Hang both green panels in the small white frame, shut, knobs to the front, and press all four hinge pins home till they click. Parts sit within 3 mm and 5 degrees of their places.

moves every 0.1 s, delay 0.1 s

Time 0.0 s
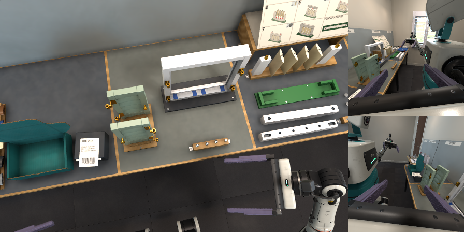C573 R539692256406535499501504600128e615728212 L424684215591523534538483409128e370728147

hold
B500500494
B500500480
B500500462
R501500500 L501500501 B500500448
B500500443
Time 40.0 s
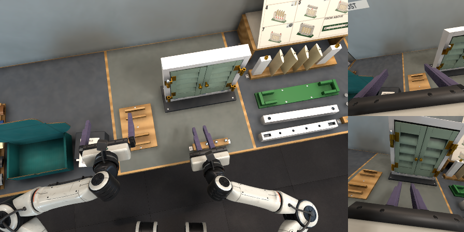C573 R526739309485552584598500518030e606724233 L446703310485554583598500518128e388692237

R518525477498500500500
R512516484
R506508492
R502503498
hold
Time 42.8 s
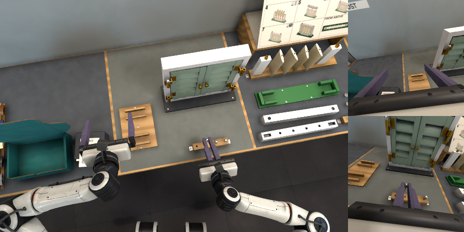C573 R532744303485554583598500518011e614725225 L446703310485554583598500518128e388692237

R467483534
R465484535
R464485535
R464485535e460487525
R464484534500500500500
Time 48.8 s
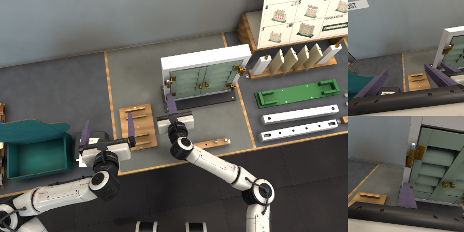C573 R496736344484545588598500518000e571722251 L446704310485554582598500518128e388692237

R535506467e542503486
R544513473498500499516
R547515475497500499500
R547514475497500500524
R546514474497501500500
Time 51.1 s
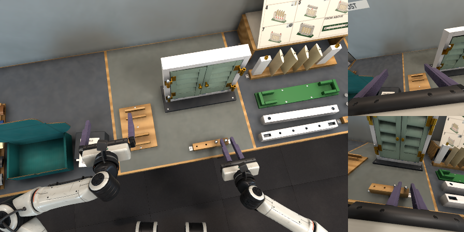C573 R554755304485554583598500518031e627721206 L446703310485554583598500518128e388692237

R500508500
R500503500
hold
R500501500499500500469
hold
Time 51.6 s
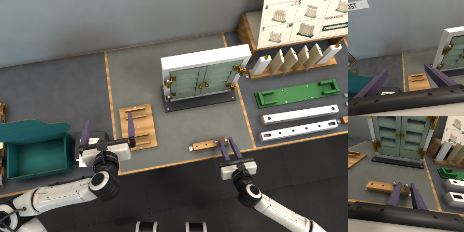C573 R554759305485553583598500518031e626723206 L446703310485554583598500518128e388692237

hold
hold
hold
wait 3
R500485500
R500471500
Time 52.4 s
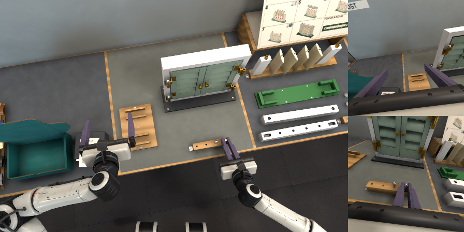C573 R554759305485554583598500518011e626723206 L446703310485554583598500518128e388692237

R501465502
R502465507e500486507
R504463519
R507461530
R509460535
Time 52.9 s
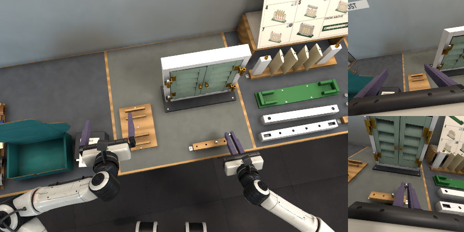C573 R555741309485554583598500518011e626717210 L446703310485554583598500518128e388692237

R510459536
R510459536
R510459535
R509458534
R509457534e482480524
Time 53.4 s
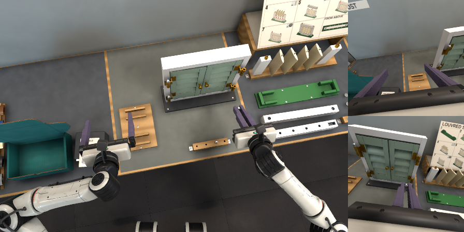C573 R560718328484555582598500519011e619710223 L446703310485554583598500518128e388692237

R510457534
R510458534
R507463537
R504469541
R501482536
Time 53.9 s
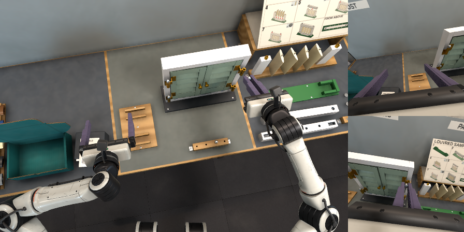C573 R565696347484555582598500519011e606699236 L446703310485554583598500518128e388692237

R499494528
R500500516
hold
R501500500
hold
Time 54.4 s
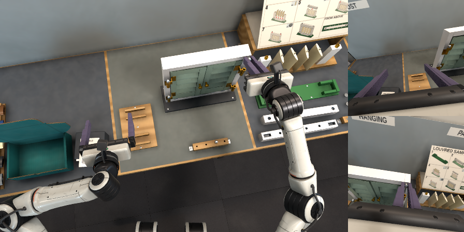C573 R564691360485554583598500518011e595693243 L446703310485554583598500518128e388692237

hold
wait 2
R501508500
R501515500
R500516501
R500513500
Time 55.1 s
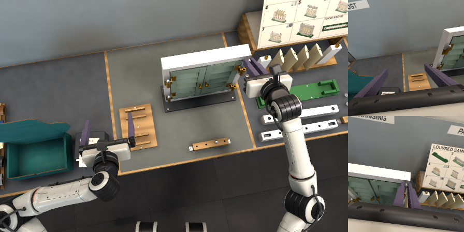C573 R565694360485554583598500518011e596695242 L446703310485554583598500518128e388692237

R500514500499500500500
R500514500
R499512500
R500510500
R500509500
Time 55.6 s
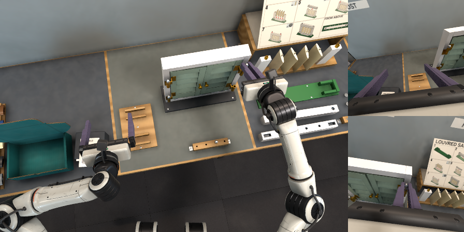C573 R565701360485554583598500518011e598699242 L446703310485554583598500518128e388692237

hold
hold
R500503500499500500510
hold
hold
hold
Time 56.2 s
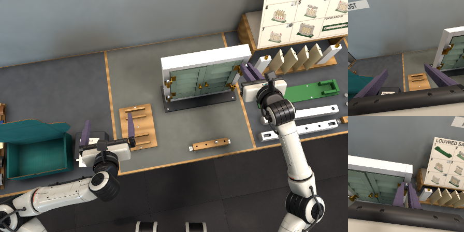C573 R565703360485554583598500518021e598700241 L446703310485554583598500518128e388692237

R500498500500500500500
R500489500503500500500
R500481500506500501500
R500481500507500501500
R500486500506500501500
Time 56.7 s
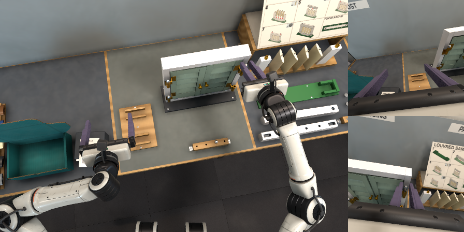C573 R565698360485549586598500518021e599700241 L446703310485554583598500518128e388692237

R500494500504500501500
hold
hold
R500500500500500500479
hold
hold
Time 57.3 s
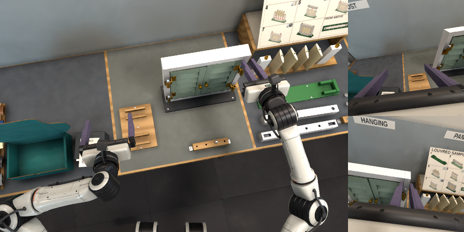C573 R565695360484545588598500518021e601701240 L446703310485554583598500518128e388692237

hold
R500501500
R500505500
R500510500
R500514500
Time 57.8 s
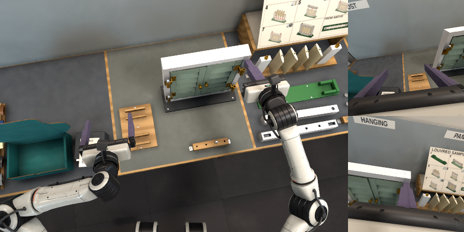C573 R565696360484545588598500518000e601701240 L446703310485554583598500518128e388692237

R500519501
R501523501
R501523501
R501517501
hold
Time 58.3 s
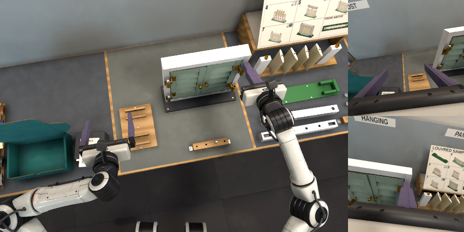C573 R564700359484543589598500518000e603705238 L446703310485554583598500518128e388692237

hold
R502500499
R502491493497501499510
R500491478498500500506
R499502464499500500510
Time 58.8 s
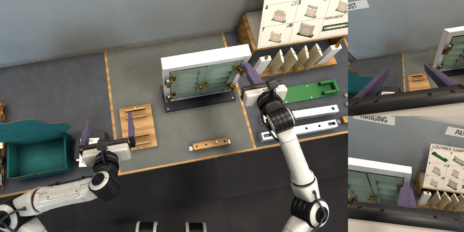C573 R565700358485545588598500518000e603703238 L446704310485555582598500518128e388692237

R495521462498500500500
R488534466498500500515
R484538468498500500500
R484539468497500500507e514512483
R485538468497499499500e512511484
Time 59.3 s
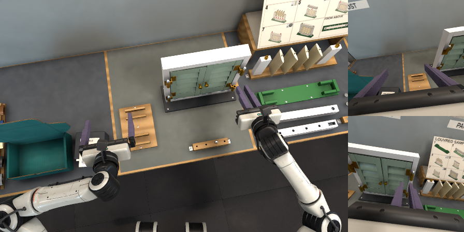C573 R561711339485547587599500517017e614710228 L446703310485554583598500518128e388692237

R485537467498499499506e511512484
R485538467497500500500e510512485
R485537466e508509487
R485535466498500500500e508509487
R486535465498500500500e506511488
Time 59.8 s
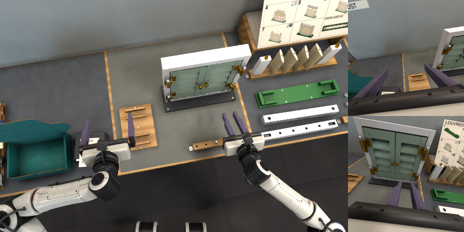C573 R552731321485550585598500517030e620716219 L446703310485554583598500518128e388692237

R487534465497500499500
R487532467
R490524473498499500500
R493516481
R497508490499500500500
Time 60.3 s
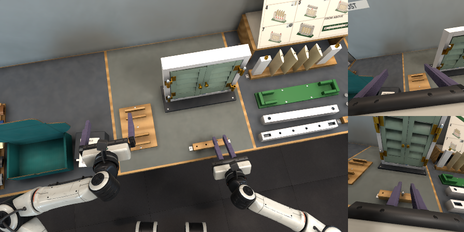C573 R545748303485553583598500518030e622722214 L446703310485554583598500518128e388692237

R499503497
hold
hold
hold
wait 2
R499510505
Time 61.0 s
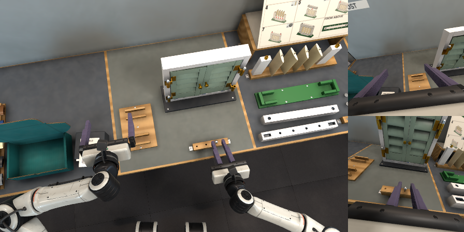C573 R545750300485554583598500518030e623723213 L446703310485554583598500518128e388692237

R498520509
R499521506
R499515502
R500508501
R500503500
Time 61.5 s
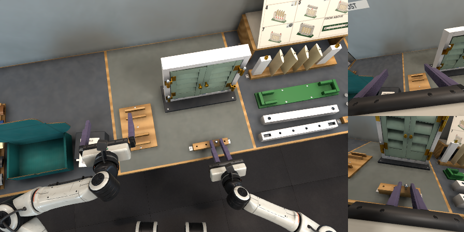C573 R544758303485554583598500518030e621726214 L446703310485554583598500518128e388692237

hold
R500500500500500500470
hold
hold
hold
hold
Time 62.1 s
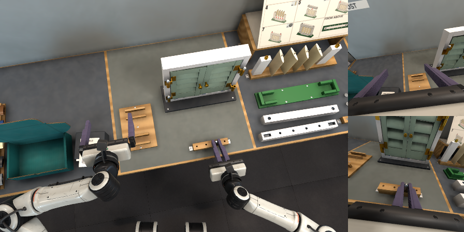C573 R544759303485554583598500518011e621727214 L446703310485554583598500518128e388692237

hold
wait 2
R500486500
R500473500
R502468503
R504469508e500484506
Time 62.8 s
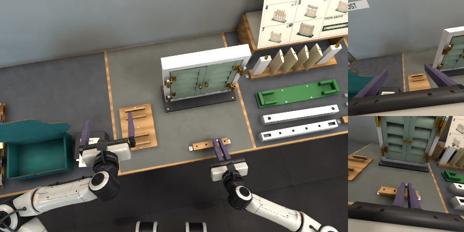C573 R544751303485554583598500518011e621725214 L446703310485554583598500518128e388692237

R510474522
R516479535
R520483542
R521484544501500500500
R522484545
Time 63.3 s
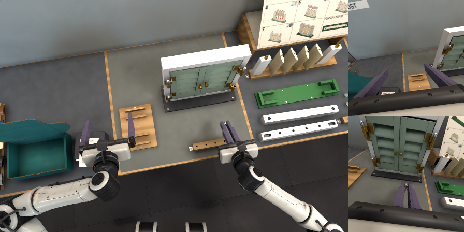C573 R552739319485554583598500518011e620718218 L446703310485554583598500518128e388692237

R522484545
R522484545e489490517
R521484545
R517487546
R511491546
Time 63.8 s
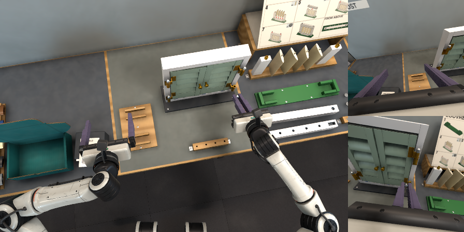C573 R563730344485554583598500518011e615714227 L446703310485554583598500518128e388692237

R504496538
R500499527
R499501514
hold
hold
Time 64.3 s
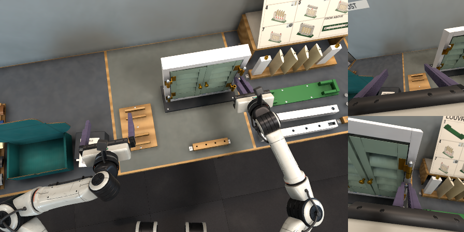C573 R565728360485554583598500518011e604712237 L446703310485554583598500518128e388692237

hold
hold
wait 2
R500507500
R500515500
R500517501
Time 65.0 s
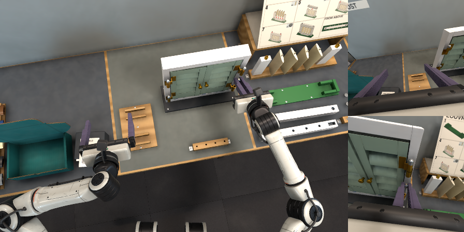C573 R565731359485554583598500518011e604713237 L446703310485554583598500518128e388692237

R500514501
R500513500
R500514500
R500513500
R500510500
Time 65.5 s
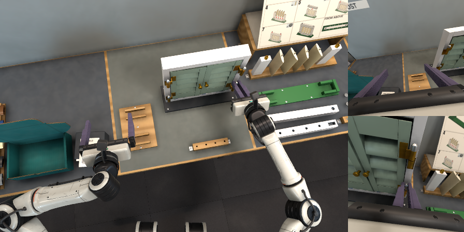C573 R565738360485553583598500518011e605717236 L446703310485554583598500518128e388692237

R500509500
hold
hold
R500504500499500500510
hold
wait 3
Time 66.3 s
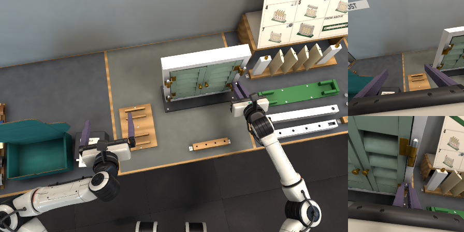C573 R565740360485553583598500518019e605718236 L446703310485554583598500518128e388692237

hold
R500493500501500500500
R500484500504500501500
R501480500506500501500
R500484500506500501500
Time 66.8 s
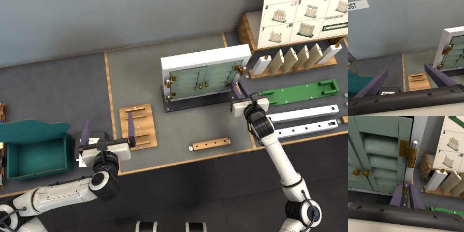C573 R565737360485551585598500518021e605718235 L446703310485554583598500518128e388692237

R499490500505500501500
hold
hold
hold
R500501500500500500479
hold
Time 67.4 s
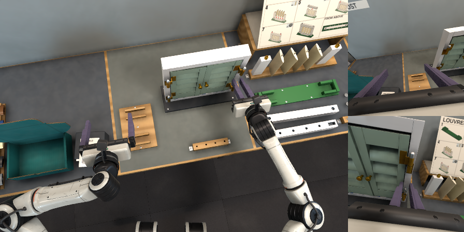C573 R565733360484545588598500518021e607718234 L446703310485554583598500518128e388692237

R500500500
hold
hold
hold
R500503500
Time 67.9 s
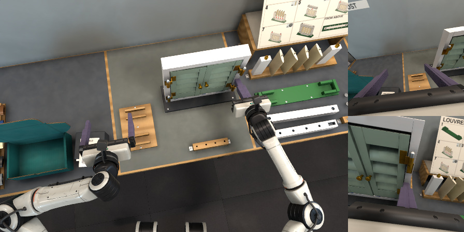C573 R565733360484545588598500518000e607718234 L446703310485554583598500518128e388692237

R500508500
R500512500
R501517499
R501521500
R501525500
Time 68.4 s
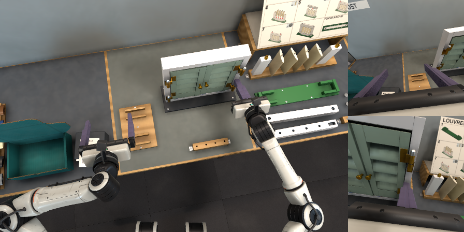C573 R564734360484543589598500518000e607720233 L446703310485554583598500518128e388692237

R500520500
hold
hold
R501500497e502493500
R501490491497500499526
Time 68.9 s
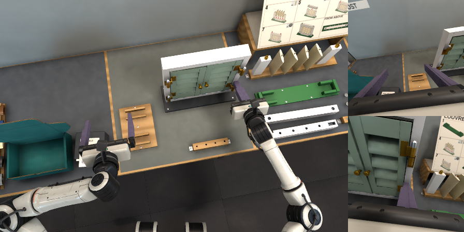C573 R564738360484543589598500518000e607722233 L446703310485554583598500518128e388692237

R499481478
R496479464498500500540
R489477461497500500540
R481472464496500499540
R476470466495500499540
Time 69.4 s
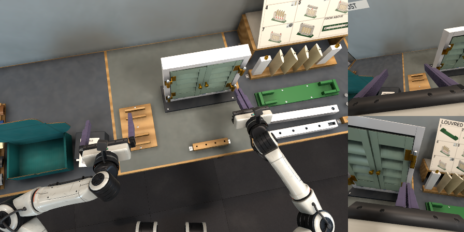C573 R563729346484547587598500518014e614717227 L446703310485554583598500518128e388692237

R476472468496500500540
R481478475497500500540
R487485483497500499540
R493492492498500500534
R498497497
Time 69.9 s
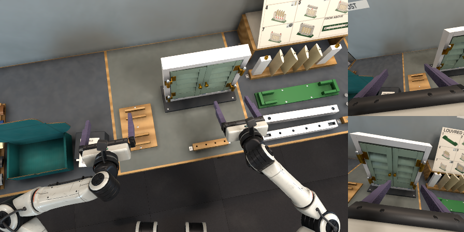C573 R552716331486552584599500517114e614711229 L446703310485554583598500518128e388692237

R500500500500499500500
R500500500
hold
hold
hold
R487503508499500500460e492497509
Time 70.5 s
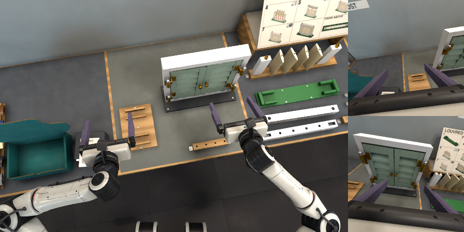C573 R552716330485553584598500518128e614710229 L446703310485554583598500518128e388692237

R473506515499500500460 Le499498499
R462508520499500499460
R459508522499500500500
R461508523499500500460
R467507523499500500460
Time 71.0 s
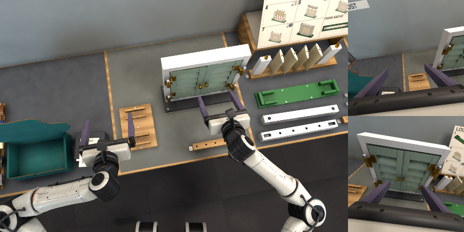C573 R537719339485555582598500518097e602709239 L446703310485554583598500518128e388692237

R478504523499500500460
R488501522500500500460
R495500517501500500462
R498500512
R499500509
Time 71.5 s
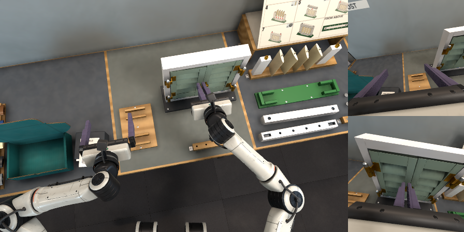C573 R526721350485556582598500518000e588708247 L446703310485554583598500518128e388692237

R499500507
R499500506
R499500505
hold
hold
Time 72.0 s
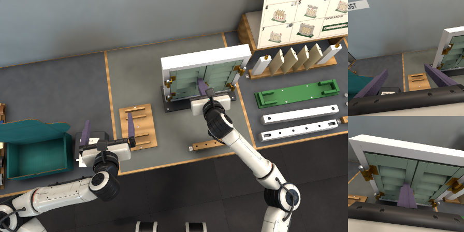C573 R525721354485556582598500518000e585708248 L446703310485554583598500518128e388692237

R500500502
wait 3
R502500491
R505500479500500500540
R508498470500500500540
R511495467501500500540
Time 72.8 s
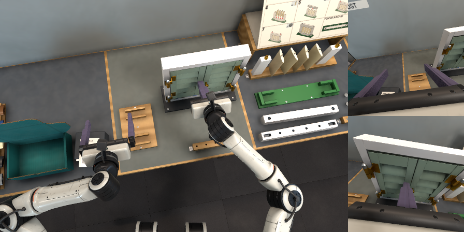C573 R526721350485556582598500518000e589708247 L446703310485554583598500518128e388692237

R514492465501500500540
R516491464501500500540
R513492470501500500540
R509495479501500501540
R504498490500500500540
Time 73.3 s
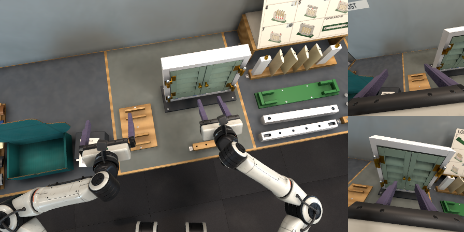C573 R533716331485553583598499518072e602709239 L446703310485554583598500518128e388692237

R501499497500500500536
hold
hold
hold
hold
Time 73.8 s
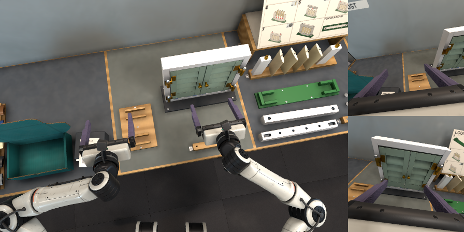C573 R534716329485553584598500518128e604710237 L446703310485554583598500518128e388692237

hold
hold
hold
hold
hold
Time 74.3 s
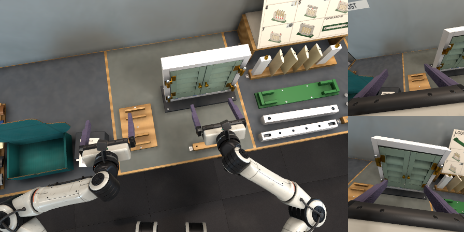C573 R534716329485553584598500518128e604709237 L446703310485554583598500518128e388692237

done
